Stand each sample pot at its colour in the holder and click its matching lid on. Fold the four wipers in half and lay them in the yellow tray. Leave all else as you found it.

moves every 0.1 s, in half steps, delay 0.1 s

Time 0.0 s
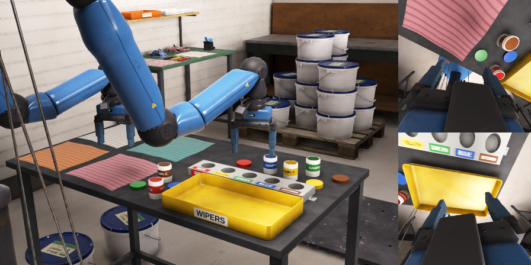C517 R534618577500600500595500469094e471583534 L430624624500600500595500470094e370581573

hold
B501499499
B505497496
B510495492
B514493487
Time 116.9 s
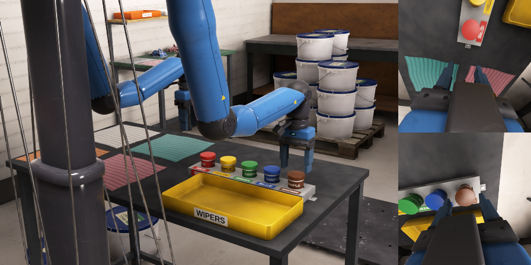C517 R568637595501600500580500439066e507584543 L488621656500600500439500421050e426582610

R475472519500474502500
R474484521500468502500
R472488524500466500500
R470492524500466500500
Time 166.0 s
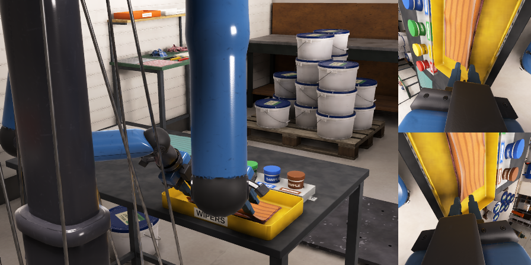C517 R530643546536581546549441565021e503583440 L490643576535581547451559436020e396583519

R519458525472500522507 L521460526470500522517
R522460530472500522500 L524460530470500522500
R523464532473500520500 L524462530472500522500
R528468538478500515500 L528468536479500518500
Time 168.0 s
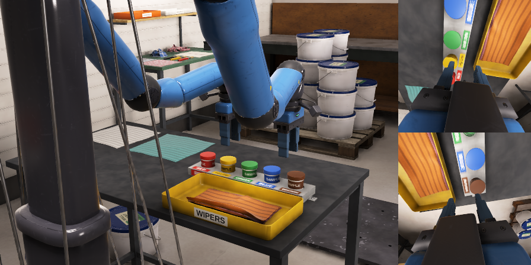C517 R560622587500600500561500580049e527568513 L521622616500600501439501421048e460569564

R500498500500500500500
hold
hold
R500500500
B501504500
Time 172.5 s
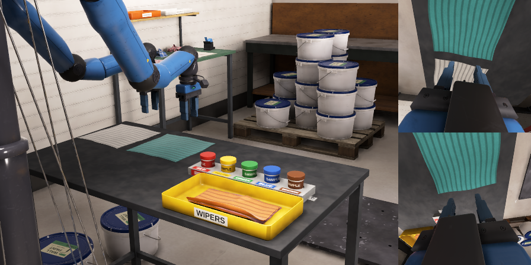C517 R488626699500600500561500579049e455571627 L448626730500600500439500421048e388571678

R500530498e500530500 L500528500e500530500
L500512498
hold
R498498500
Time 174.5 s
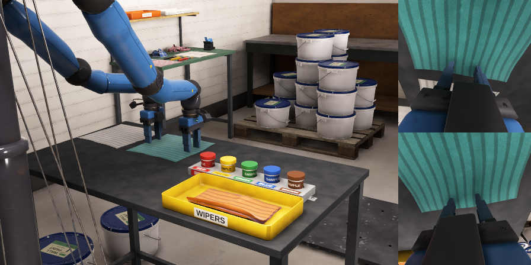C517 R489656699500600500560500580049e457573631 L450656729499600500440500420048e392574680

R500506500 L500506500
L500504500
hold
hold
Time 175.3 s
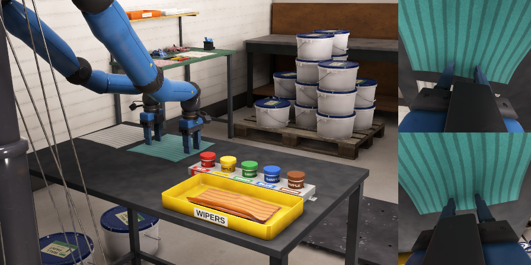C517 R489658699500600500560500580043e457572632 L450658729500600500440500420048e392573681

hold
hold
R500504500500500500493 L500504500500500500493
hold
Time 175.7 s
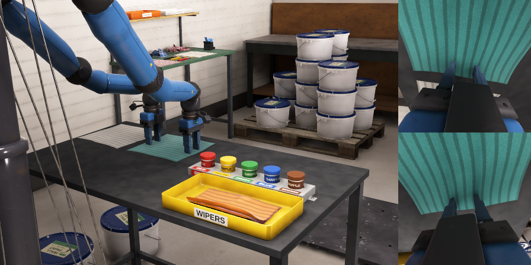C517 R489658699500600500560500580043e457572632 L450658729500600500440500420043e392573681

hold
hold
R500504500500500500494 L500504500500500500493
hold
hold
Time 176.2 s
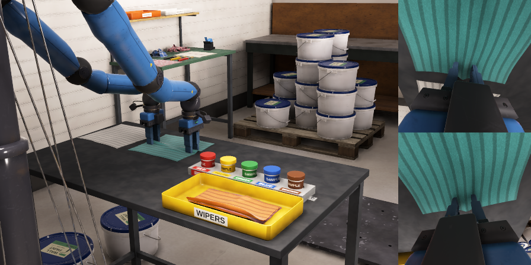C517 R489658699501600500560500580031e457572632 L450658729500600501440500420030e392574680

hold
R500504498500500502493 L500504500498500500494
hold
L500504500500500500500
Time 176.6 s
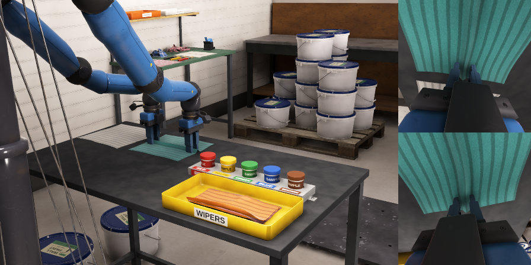C517 R489658699500600500560500580025e457572632 L450658729500600500440500420025e392573681

hold
hold
R500506500500500500494 L500504500500500500494
hold
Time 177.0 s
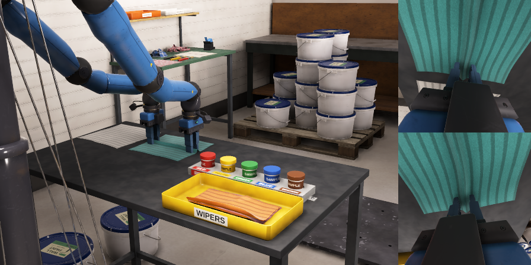C517 R489658700500600500560500580020e457572632 L450658729500600500440500420019e392574680

hold
R499504498500500500493 L500504500500500500493
hold
hold
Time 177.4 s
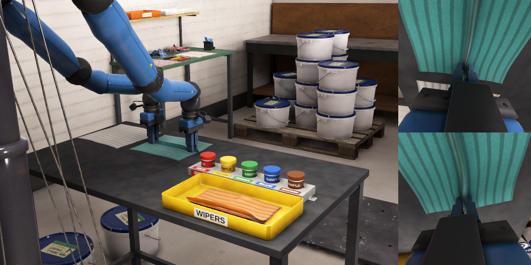C517 R489658699500600500560499580013e457573631 L450658729500600501440500420013e392574680

hold
R500506498500500502495 L500504500498500500495
hold
hold
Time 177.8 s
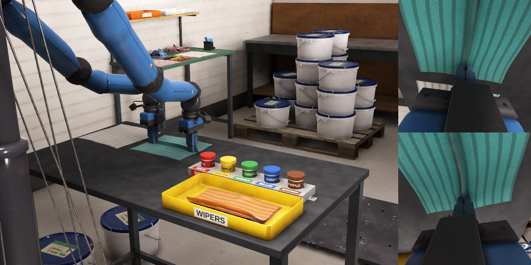C517 R489658700500600500560500580006e457573631 L450658729500600500440500420006e392574680

hold
R500506498500500500495 L498504501500500500495
hold
L498504500
hold
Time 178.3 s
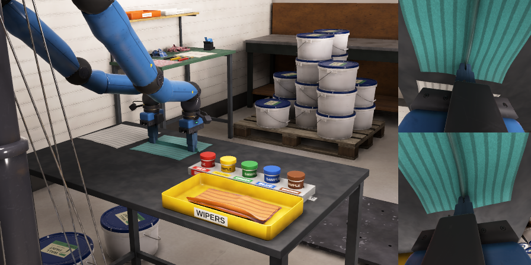C517 R489658700500600501560500580003e457573631 L450658729500600500440500420002e392574680

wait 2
R500498498 L498498500
R500490498 L498490500
R500478500 L500478500
R498466500 L500466500
R499456498 L498456500
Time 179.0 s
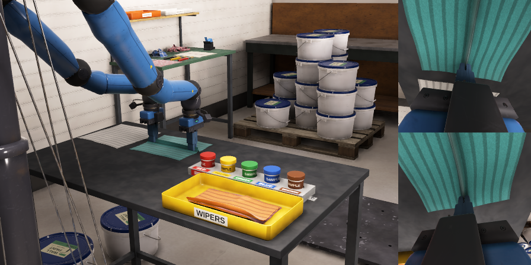C517 R490656700500600500560500580003e457574630 L450656729500600500440500420002e391575680

R499450498 L498450500
R500446498 L499448498
R500446500 L500448498
R500448500 L500448500
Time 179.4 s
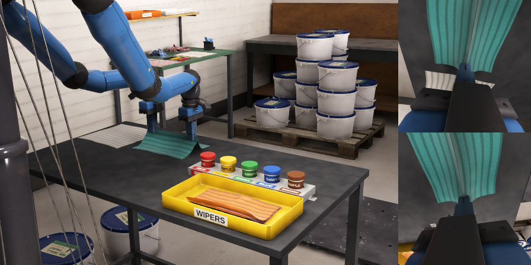C517 R489646699500600501560499580003e455576627 L450646729500600500440500420002e389577678

R500448500 L500448500
R499448498 L499448498
R496448493 L495448495
R489452485500500498500 L491450487502500499500
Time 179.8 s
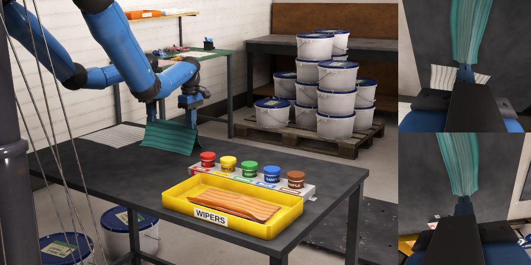C517 R489633699500600501560500580003e455577627 L450633729500600500440500420002e388578677

R484456480503500497500 L484456480505500497500
R478464472505500495500 L480464473507502496500
R475472467508502494500 L475470469508502494500
R472478462510502492500 L472476464510500494500
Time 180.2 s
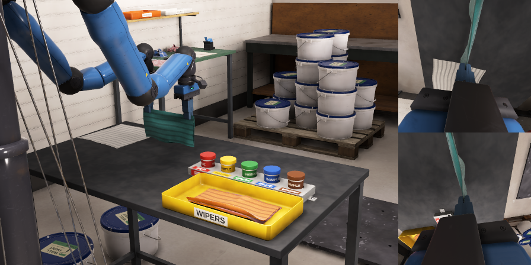C517 R487624696502600503560497580003e452581622 L447624726502600503440504420002e384581673

R472480462510500492500 L472482462510500494500
R472484462508500494500 L472484462508500494500
R470484462508500494500 L472484462508500494500
R470484462508500494500 L472484464510500494500
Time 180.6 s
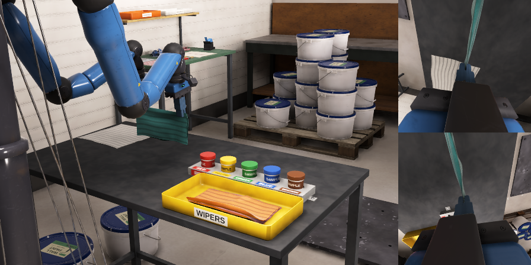C517 R481619688508599510560487579003e446588611 L441619718507599510440512421002e376588665

R472484462508500494500 L472484464510502494500
R477486468508500494500 L475486467508502494500
R479488474507502496500 L479488474505500495500
R486492482505502497500 L486490482503500497500
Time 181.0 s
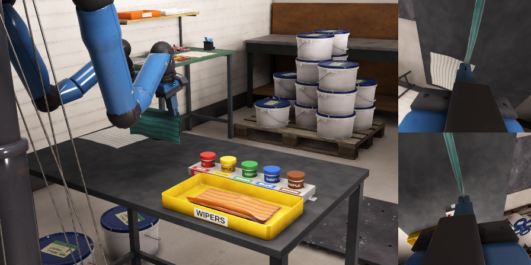C517 R474615679513598517559478577003e441592601 L434615709513598517440522423002e368592657

R493496488 L493494488502500499500
R497498495
hold
hold
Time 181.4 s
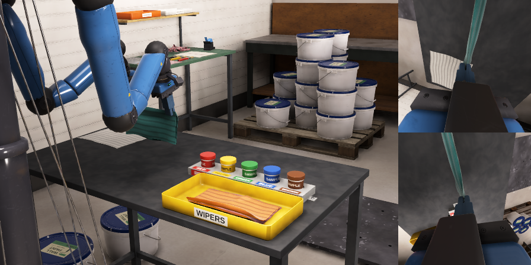C517 R472614676515597519560476576003e439593598 L432614706515597519440524423002e365593655

L498500500
hold
B499499500
B495495500
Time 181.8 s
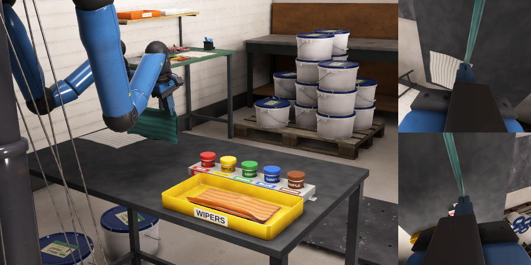C517 R472614676514597519560476576003e439593598 L432614706514597519440524423002e365593655

B489489501
B482482501
R500496490502500499500 B475475501
B470470501
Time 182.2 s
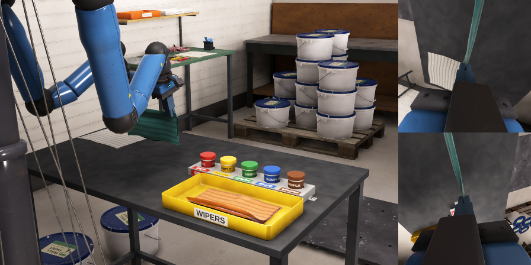C517 R472614671514597518560477577003e440593592 L433615701515597518441524423002e366593648

B468468501
B466467501
B466467502
B469468502
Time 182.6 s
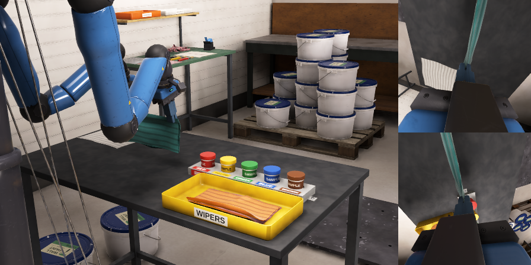C517 R474614652515597520559475577003e442593571 L435614682514597519441524423002e368593629

B473472501
B477477501
B483483501
B490489500
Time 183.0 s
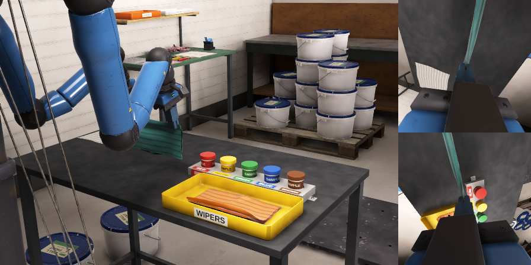C517 R477614633515597520559475577003e445593554 L437614662514597520441524423002e370593611

hold
B499496500
B499489500
B498481500
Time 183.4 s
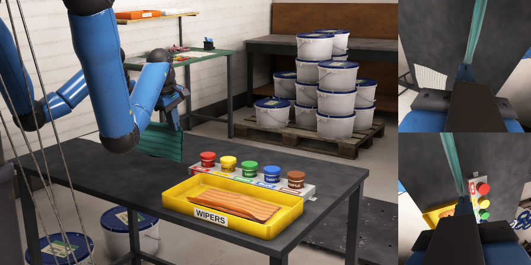C517 R477614629515597520559475577003e446593550 L438614659514597519441524423002e371593607

B497474500
B496467500
B495462500
R502500499 B495458500
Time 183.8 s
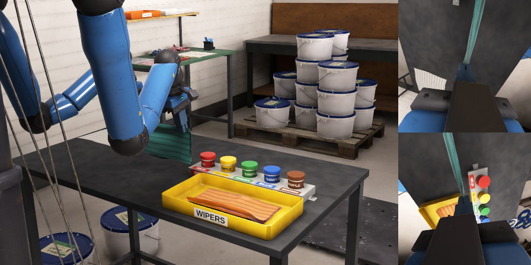C517 R485614622515597519559476577003e454593543 L446614652514597519441524423002e379593599

B495453500
B495450500
B494448500
L503498497 B494446500
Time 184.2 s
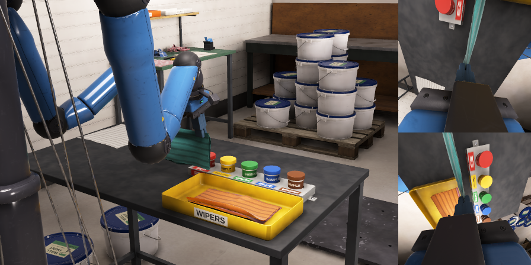C517 R498614610515597519559475577003e469593528 L458614639514597519441524423002e394593585

B494445500
B493445500
B493446499
B494449499
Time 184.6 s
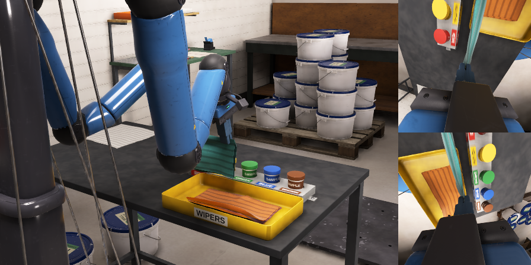C517 R518614590515597520559475577003e486593512 L479614620514597519441524423002e412593568

B495452500
B495456500
B496460500
B496466500
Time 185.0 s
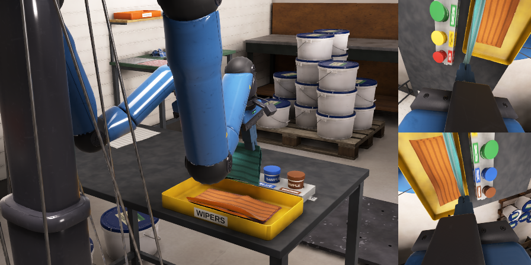C517 R534614575515597520559475577003e502593496 L495614605514597519441524423002e427593553

B497472500
B498479500
B499486500
B499493500
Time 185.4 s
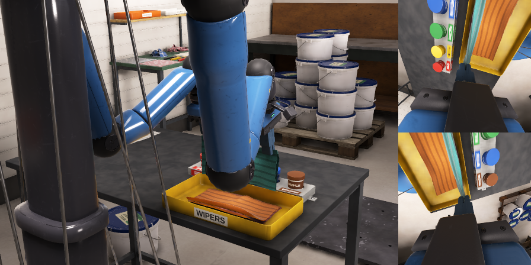C517 R544614566515597520559475577003e511593488 L504614596514597520441524423002e437593545

hold
hold
hold
hold
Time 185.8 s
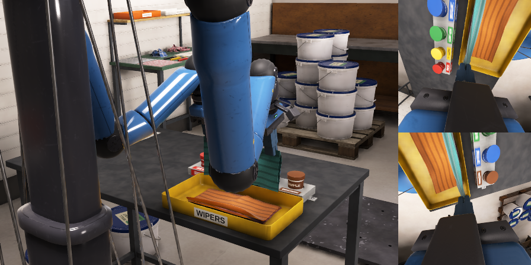C517 R544614565515597520559475577003e513593486 L505614595514597519441524423002e438593543

hold
hold
hold
hold
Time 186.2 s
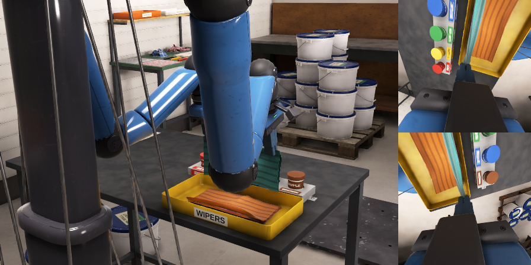C517 R545614565515597520559475577003e513593486 L505614595514597519441524423002e438593543

hold
R500504502 L500504502
R501508502 L501508502
R503516503498500501500 L503516503
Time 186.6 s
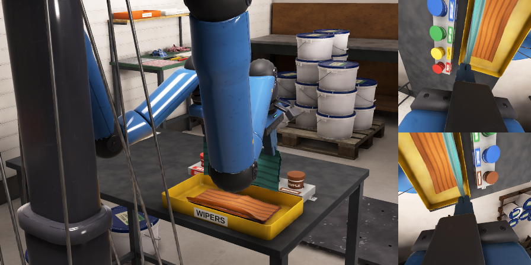C517 R544614566515597520559475577003e513593486 L505614595514597519441524423002e438593543

R503522503 L503522505498500501500
R505526505 L502526507
R504530507498500501500 L504530507498500501500
R504532507 L505532505
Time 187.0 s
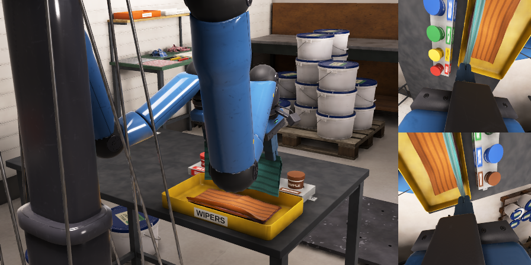C517 R545619566514597518559477577003e513593486 L506619596514597518441522423002e438593543

R504532507 L503532505
R501532502 L501532502
R499532498503500497500 L500530500505500497500
R496528493508500494500 L495528495508500494500
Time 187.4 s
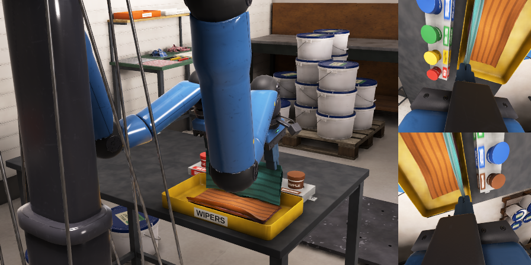C517 R546626568513598517559478577003e513593486 L507627598513598517441521422002e437593543

R491526487510500494500 L491526487510500492500
R487522485512500493500 L487522485510500492500
R486518482513500491500 L484518482511500490500
R486518480511500490500 L484518480513500491500
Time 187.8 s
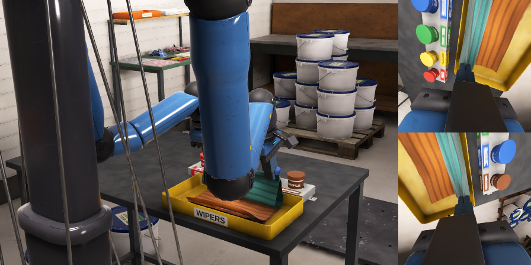C517 R544633566518596523558470576003e510595478 L505632596518596523442529424002e430595538

R486518480510500492500 L486518480512500493500
R486520480510500492500 L486520482510500492500
R486520482510500492500 L486520482510500492500
R486520482510500492500 L486520482510500492500
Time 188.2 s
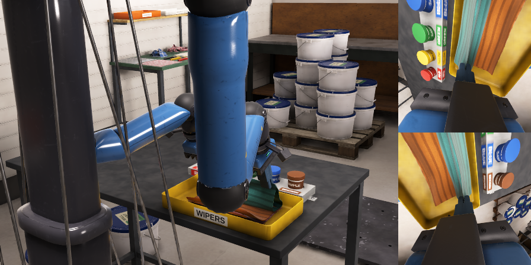C517 R541637561524592531556461573003e506596467 L502637591524592531444539427002e421596531

R486522480510500494500 L486520482508500492500
R486522480510500494500 L486520482508500494500
R486520482510498492500 L486522482510500494500
R486520482508500492500 L486522482510500492500
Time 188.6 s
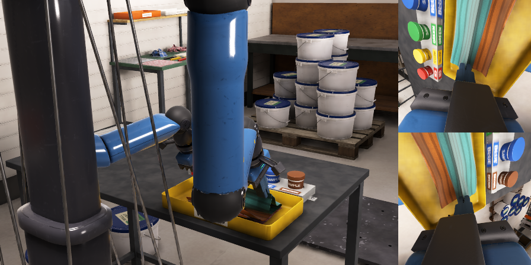C517 R538642557529588538554453570003e504596458 L499641587529588537447547430002e412596526

R486520482508500494500 L486520482510500492500
R486520482510500492500 L486520482510500492500
R486520480510500492500 L486520480510500492500
R486520480510500492500 L486520480510500492500
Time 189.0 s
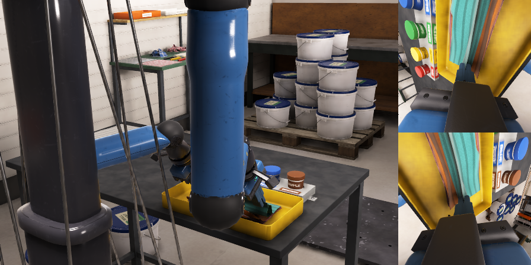C517 R535646554534583544551445566003e503595449 L496646583533583544450555434002e404594523

R486520482510500492500 L486520482510500492500
R487518485510500494500 L487518485508500494500
R491514486508500494500 L489514487508500494500
R492510490505500495500 L492512490505500495500
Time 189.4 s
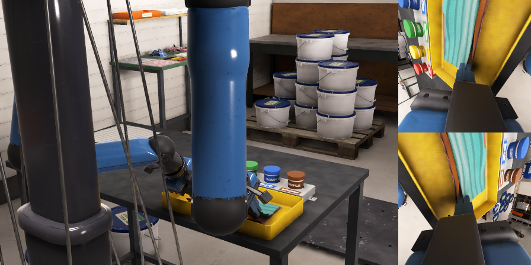C517 R532650550538579549548438563003e503593442 L493650580537579549452562437002e397593522

R496508493505500497500 L494508492503500497500
L497502497502500499500
R500500500
L500500500
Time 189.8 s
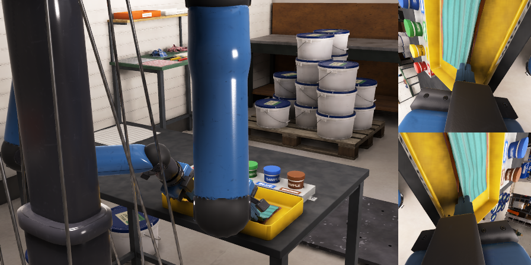C517 R531652548540575552546434560003e504592439 L491652578540575552455566440002e394592522

hold
R500500500500500500514 L500500500500500500514
hold
hold
hold
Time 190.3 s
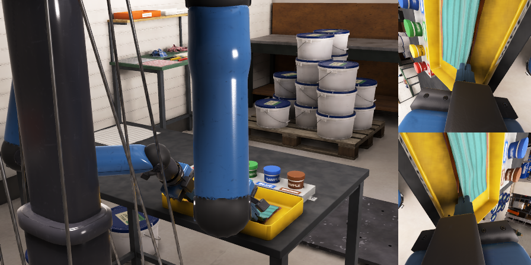C517 R531652548540575552546434560003e504592439 L491652578540575552454566440002e394592522

hold
hold
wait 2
R499496498 L499496498
R497492495 L497492495
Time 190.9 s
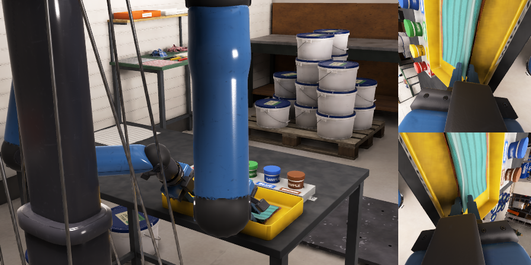C517 R531652548540575552546434560017e504592439 L491652578540575552454566440016e394592522

R494488490 L492486490
R491482487 L489478487
R487474487 L489470487
R488468489498500501503 L490464491498500501505
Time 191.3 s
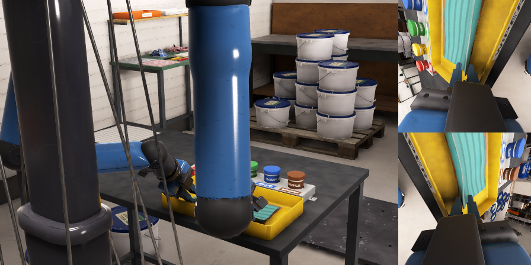C517 R529649546540575552546434560017e505591437 L490648575540575552455566440016e391591522

R492462498492502506500 L496460507492502508500
R497460512487502511508 L505458524484504515509
R504462528482504514500 L511462538480504516500
R511464540480504516513 L518466545480504516505
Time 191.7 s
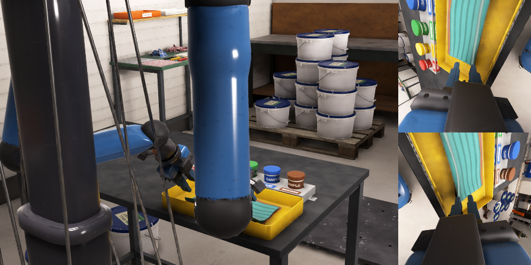C517 R528640546536581546550441564022e505592438 L489639578535582545449557436025e393592520

R514466545480504516500 L519468548480504516500
R514466545480504516505 L517468547480504516504
R512468544480504516500 L516470551482504516500
R512472546482506516500 L516474553484504515500
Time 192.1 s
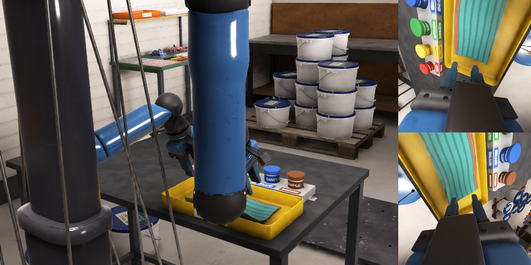C517 R531633556527591532558458570035e504596457 L493632588526592530441540430034e411595525

R511480550487506513500 L515480555489504512500
R510484554489504510504 L515486559491504510504
R511488556492504506500 L516490560492504508500
R511490558492504506500 L516492561494504507500
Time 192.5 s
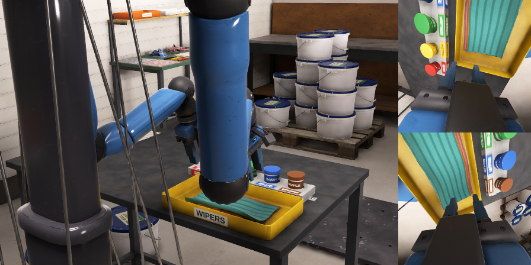C517 R533629567519596522564471571039e507595477 L497628601519596521435529429038e426596536

R509492558492504508500 L514492561494504507500
R509490558494506509503 L514490561492504508504
R509490558494506507500 L514490561492504508500
R511492558492504506500 L514492561494504507500
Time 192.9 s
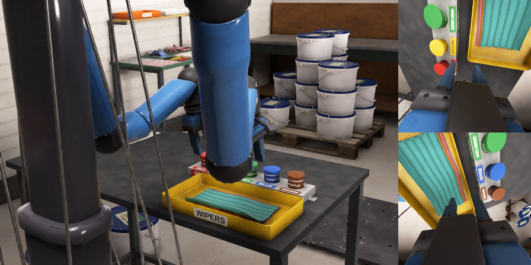C517 R535627580514598516568479570042e511591494 L500627615514598515432520430042e437592549

R509492558492504508500 L514492561494504507500
R509490558494504509504 L514490561494504507503
R509490558494504507500 L515490559494504507500
R509490556492504506500 L515490559492504506500
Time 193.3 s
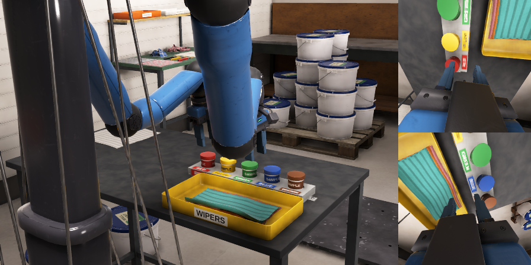C517 R538625593509599509572487569046e515584509 L503625629509599509428513431045e446586562

R510490554492504506500 L515490559492504506500
R508490553494504507503 L513490559494504507503
R507492547496504507500 L512492552496504507500
R507492539497504505500 L510492546497502505500
